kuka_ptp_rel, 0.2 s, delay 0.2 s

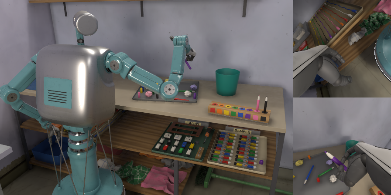R joints 15 59 49 118 66 -97 55, 454 -503 1015, 38 41 -83, 73 -68 0, 0, tips 17 35 105, 20 56 108, 6 45 63. L joints -44 24 -2 104 5 -22 20, 111 323 478, -26 0 -97, -97 0 26, 46, tips 15 -16 124, 21 -77 125, 4 -77 125. Torso joints 186. Base. Camera -1123 -945 1456, 84 38 -38, 40 -92 -4

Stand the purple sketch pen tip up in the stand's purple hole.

R: PTP_REL {A1 0.35, A2 -2.12, A3 4.81, A4 -1.77, A5 -2.90, A6 0.55, A7 0.71}
R: SET_thumb({thumb_x 1.3, thumb_y -0.2, thumb_z 0.7})
